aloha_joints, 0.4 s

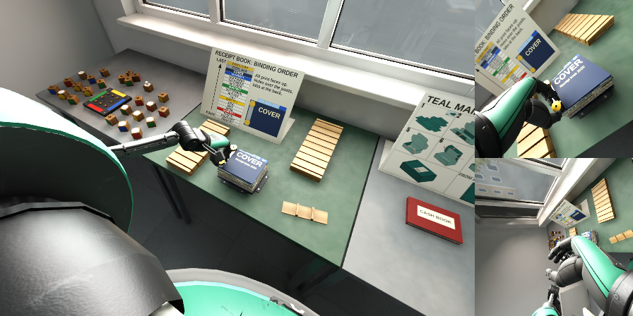R joints 59 74 -51 111 -27 49 -117, 423 -122 1338, -29 92 26, 70 38 -60, 19, tips 15 30 124, 24 64 125, 6 64 125, -10 40 66, -22 39 59. L joints 1 57 -24 97 39 -39 21, 441 348 842, 0 1 -100, -99 12 1, 17, tips 15 -30 124, 24 -63 126, 6 -62 124, -10 -42 56, -22 -42 51. Torso joints 390. Base. Head 32 50. Camera 70 41 1443, 53 34 -78, 53 -85 -1
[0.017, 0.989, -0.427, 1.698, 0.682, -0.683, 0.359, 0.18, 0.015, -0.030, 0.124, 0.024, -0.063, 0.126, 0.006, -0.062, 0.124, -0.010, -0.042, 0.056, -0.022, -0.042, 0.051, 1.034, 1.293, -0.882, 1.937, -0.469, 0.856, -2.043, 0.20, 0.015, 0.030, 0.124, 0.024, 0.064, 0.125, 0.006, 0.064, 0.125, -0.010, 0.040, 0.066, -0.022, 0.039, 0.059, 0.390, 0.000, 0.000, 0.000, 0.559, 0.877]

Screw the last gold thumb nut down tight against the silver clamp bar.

[0.235, 1.052, -0.620, 1.475, 1.508, -0.672, -0.747, 0.02, 0.017, -0.043, 0.120, 0.022, -0.055, 0.123, 0.006, -0.057, 0.122, -0.011, -0.042, 0.056, -0.021, -0.042, 0.051, 1.038, 1.290, -0.883, 1.936, -0.473, 0.856, -2.038, 0.20, 0.015, 0.030, 0.124, 0.024, 0.064, 0.125, 0.006, 0.064, 0.125, -0.010, 0.040, 0.066, -0.021, 0.039, 0.059, 0.390, 0.000, 0.000, 0.000, 0.559, 0.877]
